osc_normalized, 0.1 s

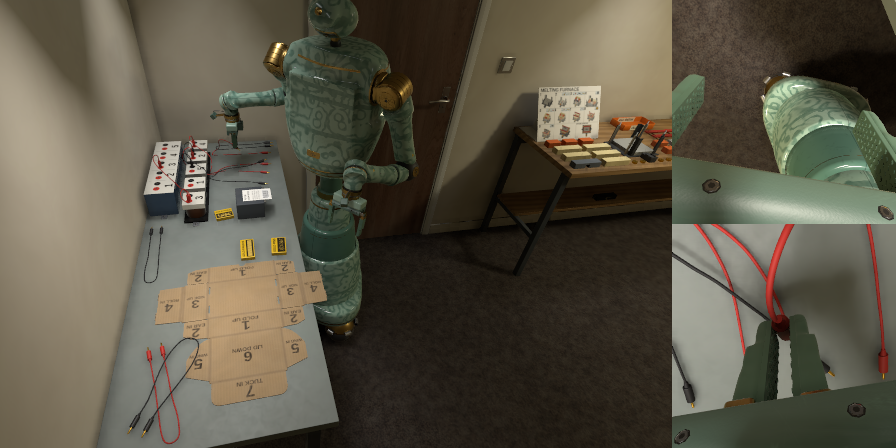R 69 -494 112, 0 0 -100, -78 -63 1, 10. L 283 237 122, 19 0 -98, 0 -100 1, 110. Base. Camera 1256 755 1036, -67 -38 -64, -53 84 6

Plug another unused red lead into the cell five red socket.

[0.168, -0.004, 0.063, -0.140, -0.115, -0.001, 1.00, 0.000, 0.000, 0.000, 0.000, 0.000, 0.000, -1.00, 0.000, 0.000, 0.000]
